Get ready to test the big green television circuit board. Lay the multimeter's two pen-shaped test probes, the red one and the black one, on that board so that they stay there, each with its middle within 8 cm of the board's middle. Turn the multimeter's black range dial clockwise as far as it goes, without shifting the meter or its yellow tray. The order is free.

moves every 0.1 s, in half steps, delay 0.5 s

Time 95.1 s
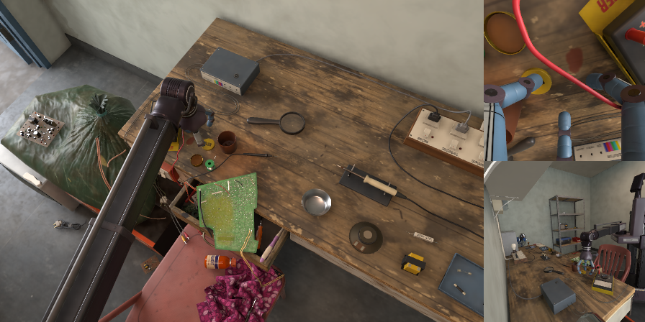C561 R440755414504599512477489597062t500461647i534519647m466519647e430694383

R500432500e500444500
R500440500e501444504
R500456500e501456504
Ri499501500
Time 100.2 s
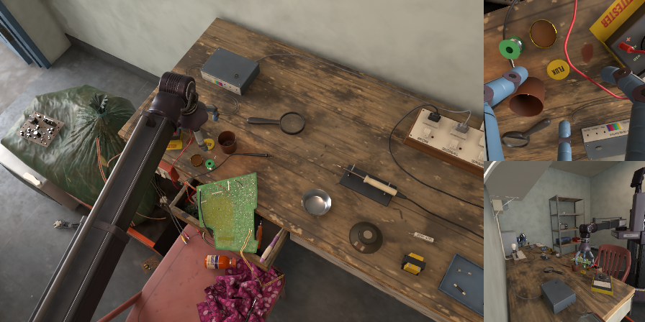C561 R444742407504599512477489597099t500442647i550529647m450529647e434680376

hold
R496502497498504502500t500503500m501500500
R491502493496508503500t500509500i495497500m505497500
R482502488495512507500t500513500i491494500m510494500
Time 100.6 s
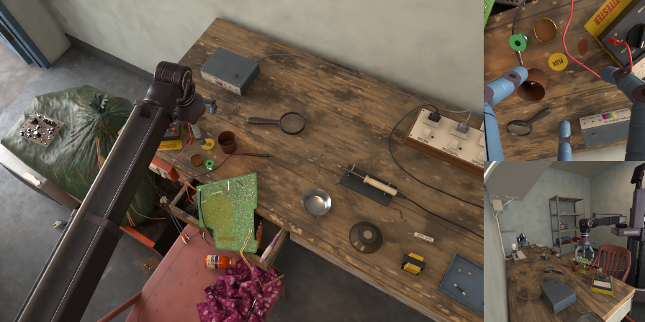C561 R444733407504599512477489597099t500442647i550529647m450529647e434671376

R478500487493516507500i490494500m510494500
R474500483493518509500i490494500m510494500
R474500485493520507500t500508500i490494500m510494500
R474500483491520507500t500512500i489494500m510494500
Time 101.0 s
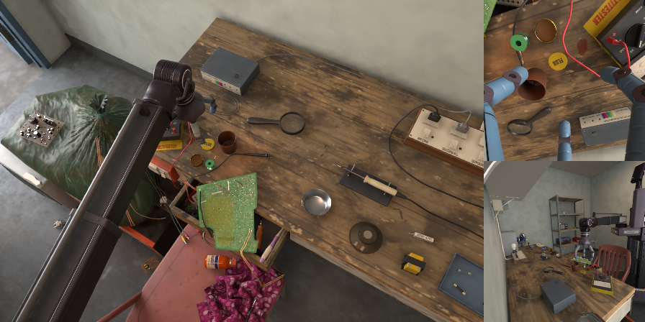C561 R443732407503599511478490597098t500443647i550529647m451529647e434671376

R474500483491520507500t500512500i489494500m511494500
R474500483491520509500t500513500i489494500m511494500
R474500483491520509500t500513500i489493500m511494500
R474500483491520507500t500513500i488493500m511493500
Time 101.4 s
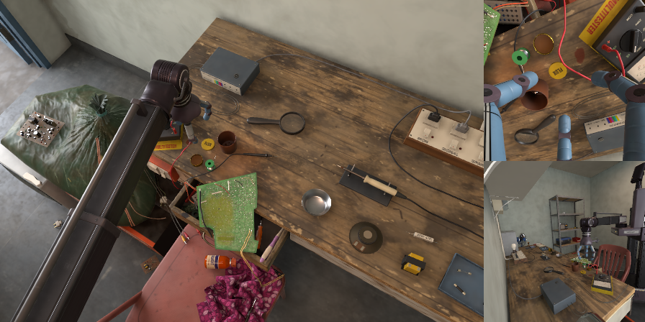C561 R440732404500600507488493599073t500455647i538522647m462522647e432671376

R474500483491520507500t500505499i497498499m503498499
R474498483491520507500t500506498i493496497m507496497
R474498483489520508500t500503500i497498500m503498500
R476498483489520506500t500504500i496498500
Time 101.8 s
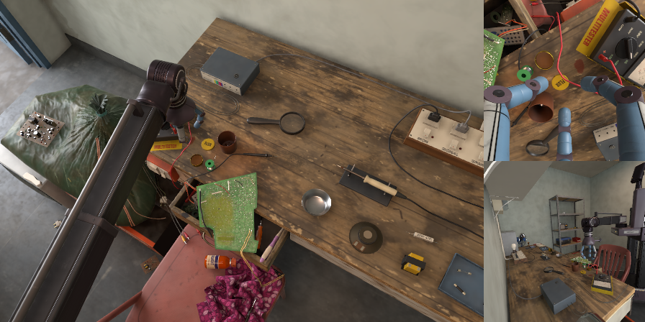C561 R435732401496600503500497600043t500470647i526515647m474515647e430671376

R476498483489520506500i498499501m502499501
R475498481489520506500t500503499i496498499m503498499
R473496481489520506500t500501500i499500500m502499500
R473496481489520506500
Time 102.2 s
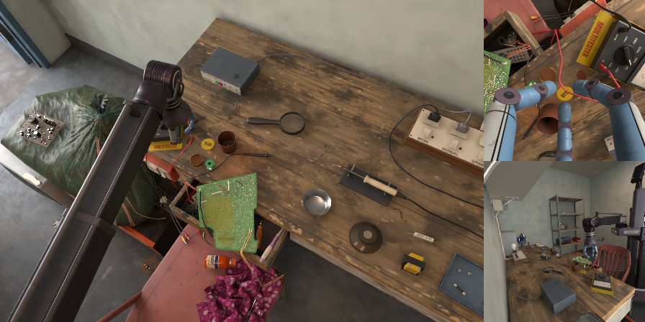C561 R430732399492600498512503599023t500481646i517510646m483510645e428671376

R474496483488520504500t500499501
R476496483488518504500
R476494483488518504500
R478494483488518504500
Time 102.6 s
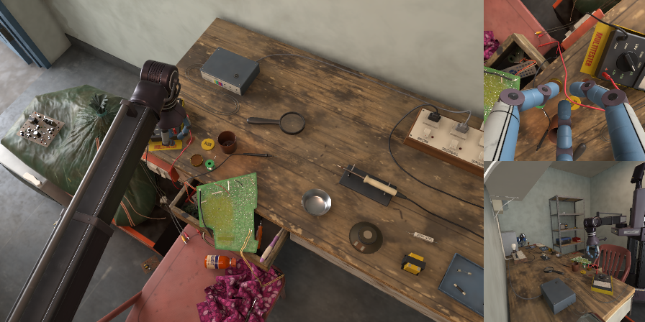C561 R426732395488599492523510597016t500484646i514508646m486508646e426671376

R478494485488516504500
R482496488490512503500
R489498491494508503500
hold
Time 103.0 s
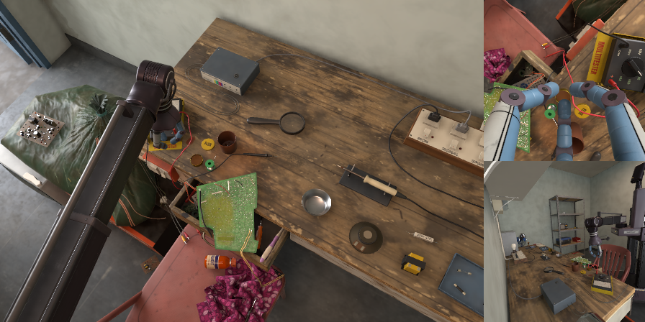C561 R421731392485598487534517593017t500483647i514508646m486508647e424671376

hold
R500500500
hold
hold
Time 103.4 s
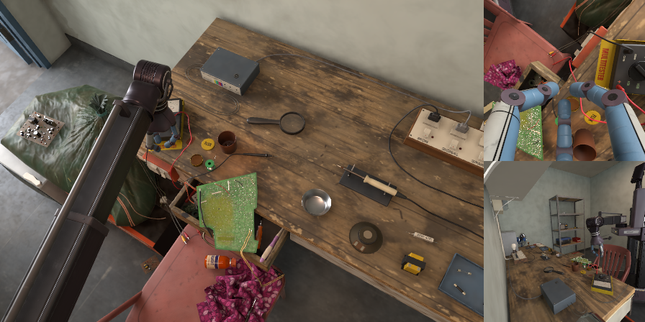C561 R418730390482597483542524588017t500483647i514508646m486508647e423671376

R500500502500506498500
R502500502500510498500
R505500505498516498500
R507500505498520498500
R507500507497522496500
R507500507499524496500
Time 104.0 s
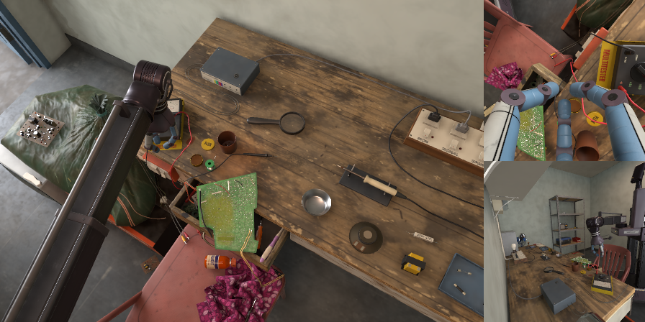C561 R417730389481597482543524587017t500483647i514508646m486508647e422671376

R507500507499522496500
R507500507500520498500
R505500505500516498500
R503500504
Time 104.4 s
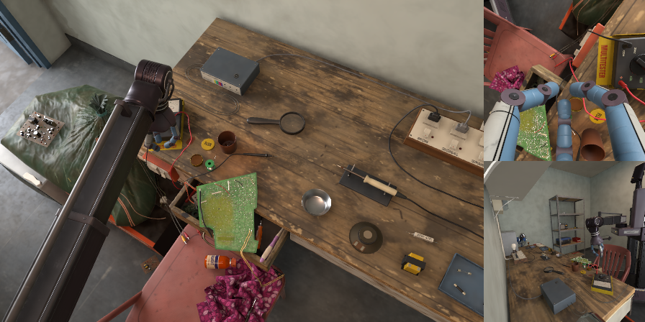C561 R418731390481597483551525582017t500483647i514508646m486508647e423671376

R500500502500506498500
hold
hold
hold
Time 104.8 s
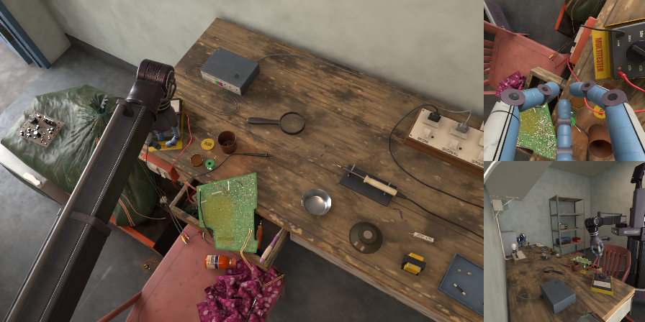C561 R419731391480597485562524575017t500483647i514508646m486508647e424671377

R500500500
R500508500e502510500
R500524500e502526500
R500544500e500542500
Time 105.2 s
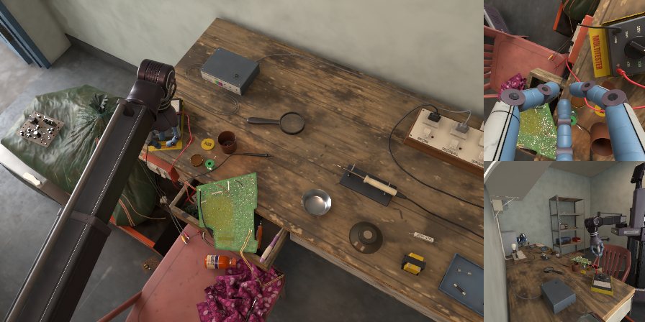C561 R419731392481597486565523573017t500483647i514508646m486508647e424671377

R500562500e500552498
R500570500e497558496
R500570500e497558496
R500566500e500556500
R500556500e504556503
R500538500e506540503
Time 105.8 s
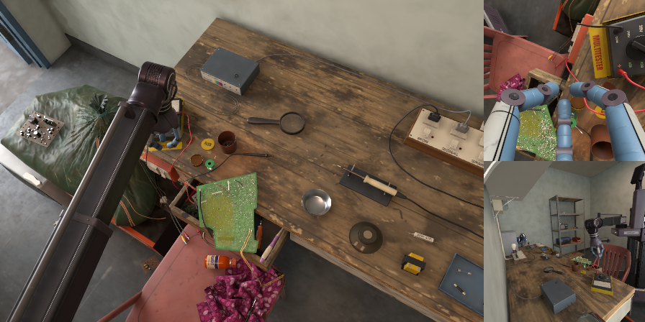C561 R419734392481597486565523573017t500483647i514508646m486508647e424674377

hold
hold
hold
hold
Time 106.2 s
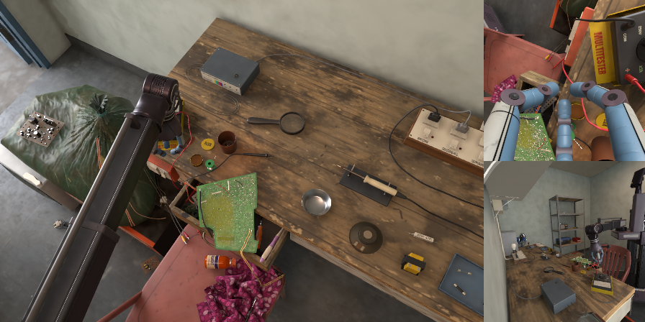C561 R419744392482597487565522573017t500483647i514508646m486508647e424684376

hold
R500508500e502508500
R500522500e502524500
R500540500e500540500
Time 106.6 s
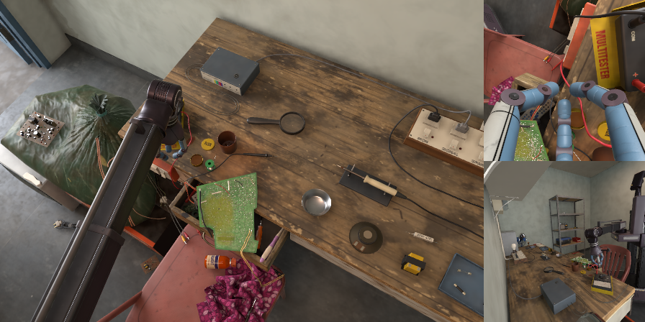C561 R419749392481597486565523573017t500483647i514508646m486508647e424689377

R500550500e502550500
R500548500e502548500
R500534498e502534500
hold
hold
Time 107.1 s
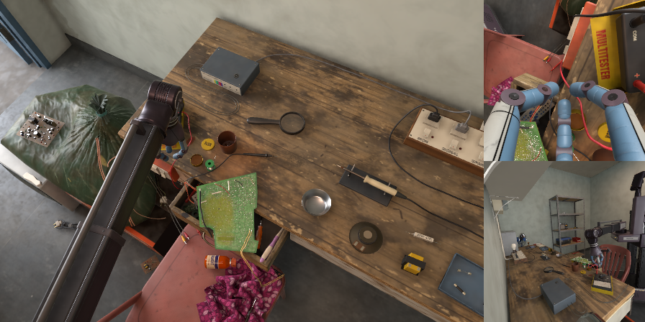C561 R419751392481597486565523573017t500483647i514508646m486508647e424690377

hold
Rt500501500m501500500
Rt500506500i496498500m505497500
hold
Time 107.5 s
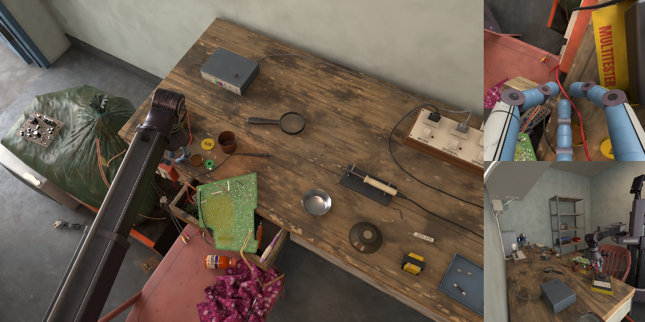C561 R419758392481597486565523573017t500483647i514508646m486508647e424698377

Rt500506500i496497500m505497500
Rt500506500i496497500m505497500
Rt500506500i496497500m505497500
Rt500506500i496498500m505497500
Rt500506499i495497500m506497499
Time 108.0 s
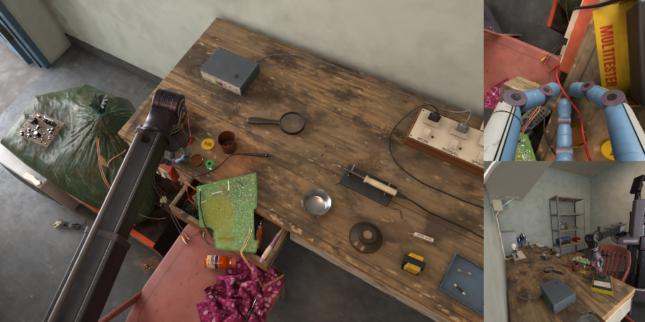C561 R419759392481597486565523573012t500486647i512508647m488507647e424699377

Rt500507499i494497499m507496499
Ri493496498
Ri492495498
Rt500509496i491494495m510493494
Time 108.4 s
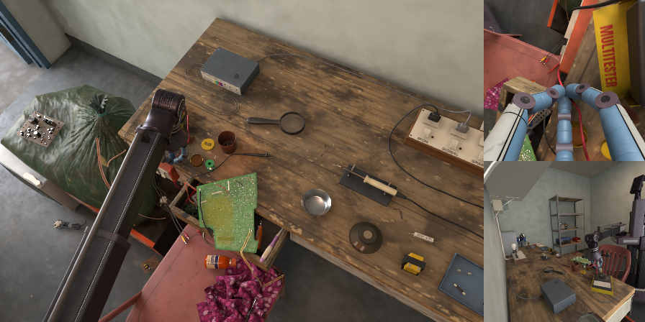C561 R419759392481597486565523573001t500493648i509505647m493504648e424699377

Rt500512494i486492492m515491491
Rt500513493i486492491
Rm515491491
hold
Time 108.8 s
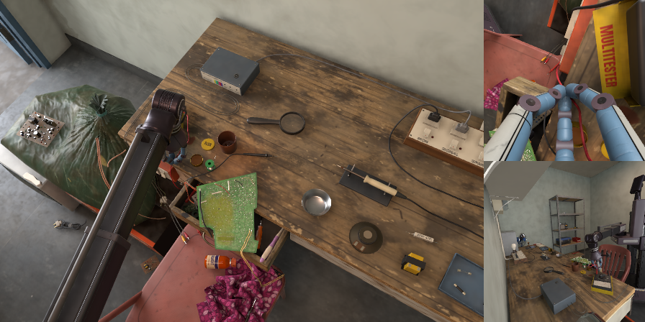C561 R419759392481597486565523573000t500494649i508505649m493505650e424699377

R500498500
R500488500e502488502
R500474500e502474502
R500462500e502464502
R500462500e502464502
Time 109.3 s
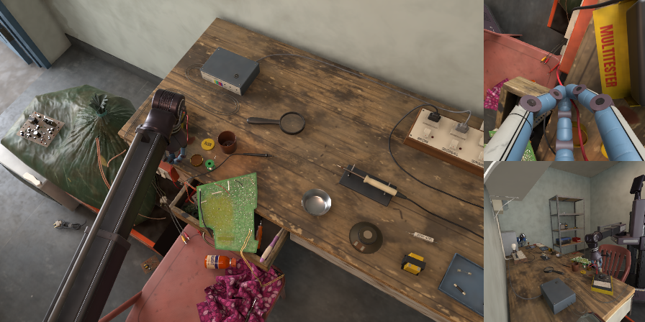C561 R419759392481597486565523573000t500496649i507504649m494504650e424699377

hold
hold
hold
hold
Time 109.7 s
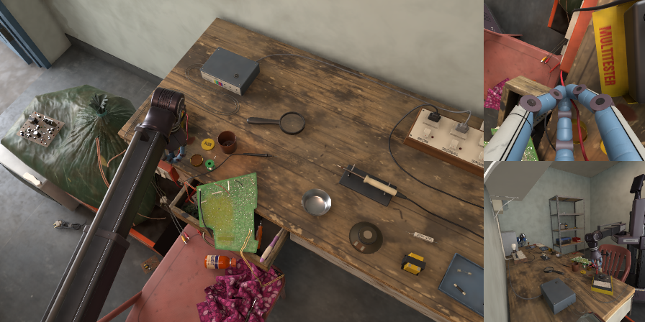C561 R419756392481597486565523573000t500496649i507504649m494504650e424697377

hold
hold
R507500505502498500500
R511500511504498501500
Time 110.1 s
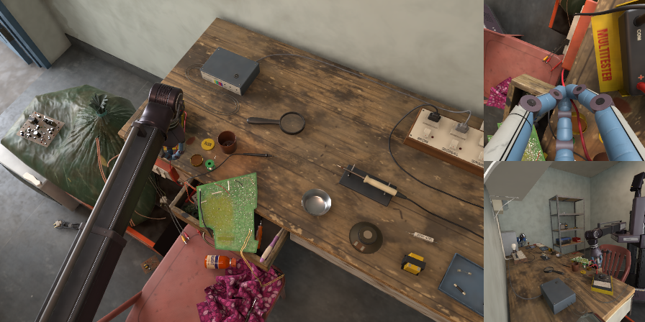C561 R419752392481597486565523573000t500496649i507504649m494504650e424692377

R520500517506496501500
R527502523508496501500
R529502524510494499500
R532502526512494498500
R532502526512494498500
R532500526510494499500
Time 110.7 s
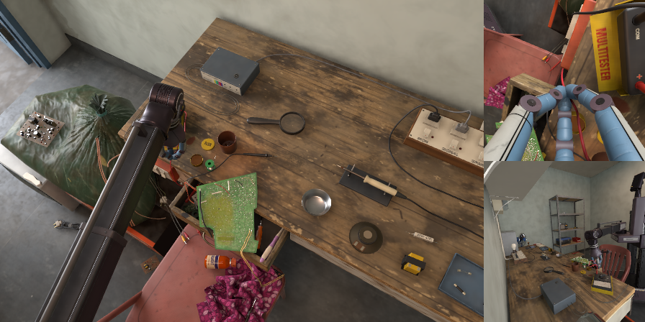C561 R420752393481597487564523573000t500496649i507504649m494504650e425693377

R532500526510494499500
R532500526510494499500
R534502526512494498500
R533502524512494498500
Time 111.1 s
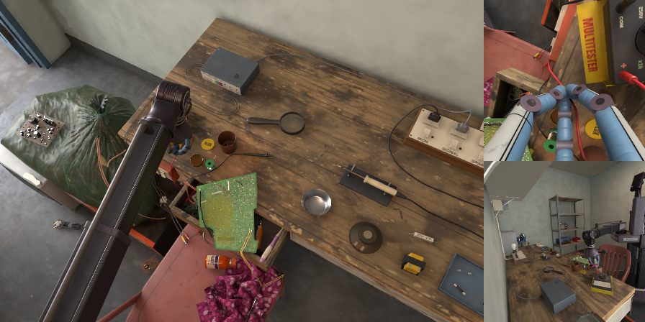C561 R425753397481598491562519576000t500496649i507504649m494504650e429693378

R531500522510494499500
R529500520508494499500
R522500515506496499500
R516500512506498499500
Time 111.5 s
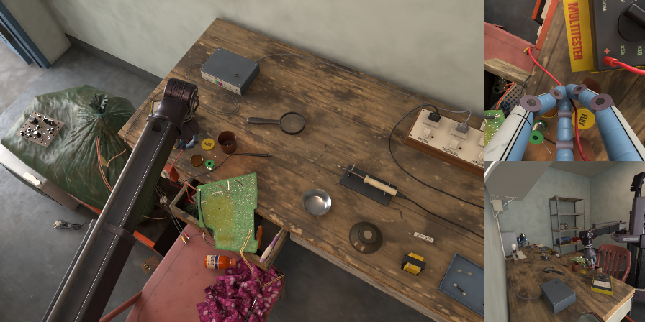C561 R430753401482598496559514579000t500496649i507504649m494504650e434692380

hold
hold
hold
hold
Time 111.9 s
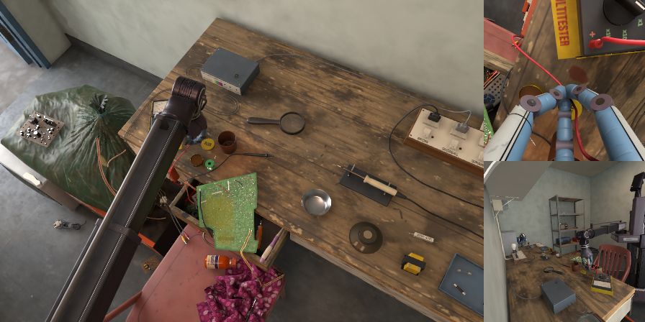C561 R436753406483598502556509582000t500496649i507504649m494504650e438692381

hold
hold
hold
hold
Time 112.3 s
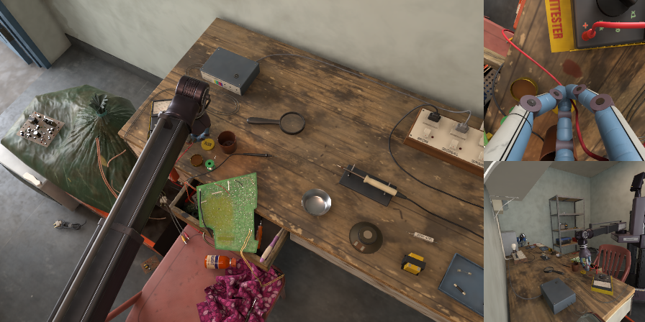C561 R438753407483598504556506583000t500496649i507504649m494504650e440693381

R503500504500498500500
R507500507500496500500
R512500513502494500500
R517500518504494499500
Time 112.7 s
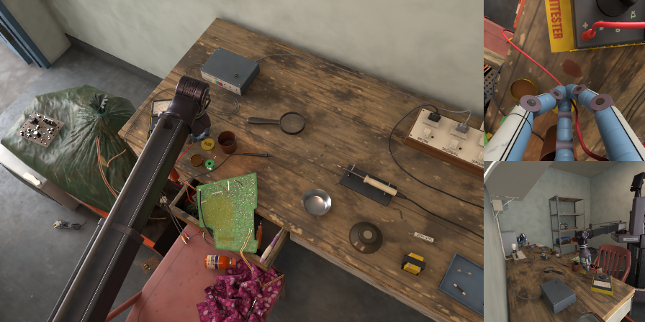C561 R438753407483598504556506583000t500496649i507504649m494504650e440693381

R519500520504492497500
R519500522504492497500
R517500520504494497500
R517498518504494499500
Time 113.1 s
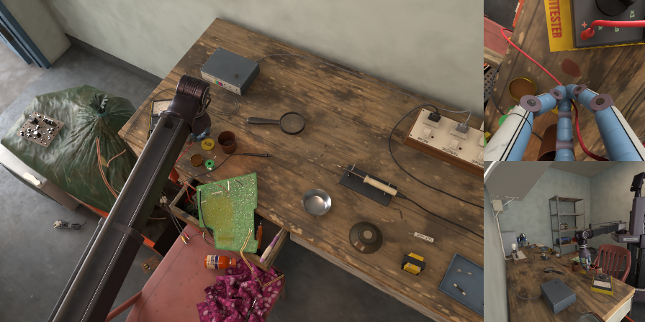C561 R438753408483598504554506584000t500496649i507504649m494504650e440693382

R512498513
R509500509502496500500
R505500505
hold
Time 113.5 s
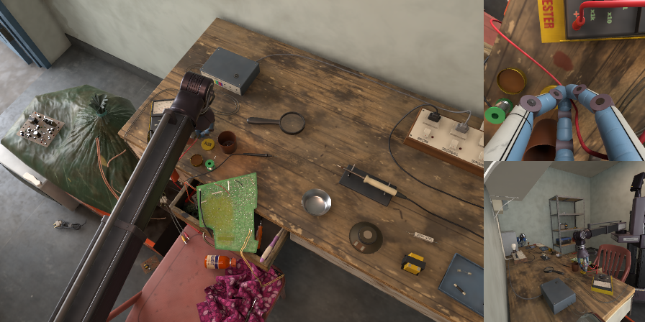C561 R441753411484599505551504586000t500496649i507504649m494504650e442693384

hold
hold
hold
hold
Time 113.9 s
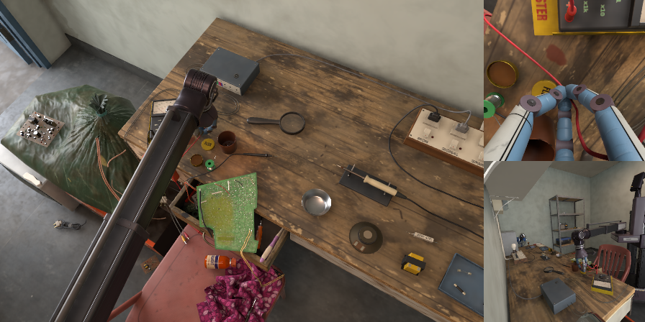C561 R443753414484598506548502587000t500496649i507504649m494504650e444692386

R503500504504498497500
R507500507506494497500
R512500513509490495500
R514500516511488492500
